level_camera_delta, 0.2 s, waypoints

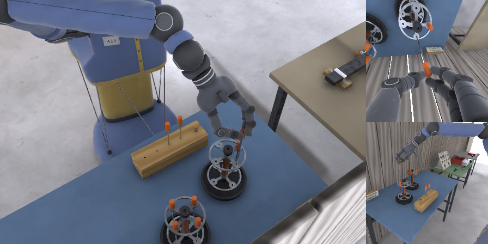R 151 845 598, 56 77 -32, 75 -30 59, 4, tips 0 -14 177, 15 16 178, -15 7 177. Base. Camera 1214, -1 80 60, 100 1 0

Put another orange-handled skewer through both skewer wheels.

R500516501500500500496t500504499i500494498m500500500 B500500500
